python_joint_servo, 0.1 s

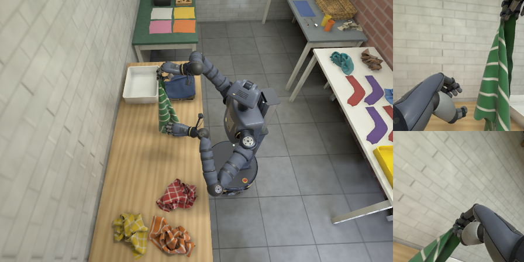R joints 136 23 -76 89 54 -106 65, 527 -122 587, 61 -20 -77, 73 -24 64, 0, tips 17 46 122, 21 56 126, 4 51 125, -13 48 121, -28 49 109. L joints 79 43 -53 132 37 -69 97, 507 29 347, 43 -70 -57, -85 -11 -51, 34, tips 15 -22 124, 21 -71 125, 4 -71 125, -13 -72 121, -28 -74 109. Torso joints 587. Base. Camera 481 768 1423, -9 -52 -85, -98 18 -1
right.servo_j([2.378, 0.410, -1.331, 1.552, 0.945, -1.844, 1.137])
right.gripper.move(0.000)
right.move_thumb(0.017, 0.046, 0.122)
right.move_index(0.021, 0.056, 0.126)
right.move_middle(0.004, 0.051, 0.125)
right.move_ring(-0.013, 0.048, 0.121)
right.move_little(-0.028, 0.049, 0.109)
left.servo_j([1.371, 0.743, -0.916, 2.310, 0.643, -1.207, 1.688])
left.gripper.move(0.034)
left.move_thumb(0.015, -0.022, 0.124)
left.move_index(0.021, -0.071, 0.125)
left.move_middle(0.004, -0.071, 0.125)
left.move_ring(-0.013, -0.072, 0.121)
left.move_little(-0.028, -0.074, 0.109)
torso.move(0.587)
base.move(0.000, 0.000, 0.000)

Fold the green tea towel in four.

right.move_thumb(0.018, 0.067, 0.111)
right.move_index(0.020, 0.039, 0.119)
right.move_middle(0.005, 0.044, 0.121)
left.servo_j([1.367, 0.728, -0.902, 2.331, 0.653, -1.305, 1.780])
left.gripper.move(0.041)
left.move_thumb(0.015, -0.019, 0.124)
left.move_index(0.021, -0.075, 0.125)
left.move_middle(0.004, -0.075, 0.125)
left.move_ring(-0.013, -0.076, 0.121)
left.move_little(-0.028, -0.078, 0.109)
